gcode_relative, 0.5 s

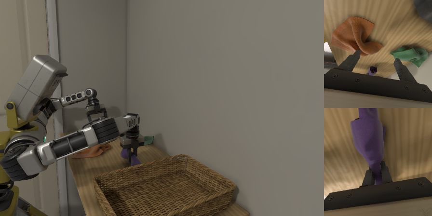R 495 -54 45, 0 0 -100, 100 7 0, 17. L 401 315 135, 18 -42 -89, 97 22 9, 90. Base. Camera 181 -1028 532, 43 88 -21, 90 -43 4

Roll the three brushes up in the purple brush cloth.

T1 G91 G1 X-36.7 Y-1.4 Z-20.2 A0.0 B0.0 C0.0 S8.4
